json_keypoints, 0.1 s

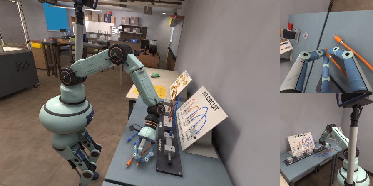R 415 -399 44, -31 -69 -65, 30 58 -76, 8, tips 0 -9 144, 12 4 145, -12 5 145. Base. Camera 351 -835 572, 7 91 -41, 99 -3 10
{"arm": {"points": [452.5, -316.1, 122.2, 410.6, -407.1, 54.6, 418.9, -391.1, 33.6], "thumb": [0.0, -9.2, 144.2], "index": [12.4, 4.4, 145.1], "middle": [-12.3, 4.8, 145.3]}, "base": [0.0, 0.0, 0.000]}

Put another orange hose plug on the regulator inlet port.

{"arm": {"points": [447.2, -286.5, 135.6, 412.4, -374.4, 60.9, 419.9, -362.8, 46.5], "thumb": [0.0, -7.0, 143.1], "index": [3.1, 1.9, 140.8], "middle": [-1.5, 2.4, 140.3]}}
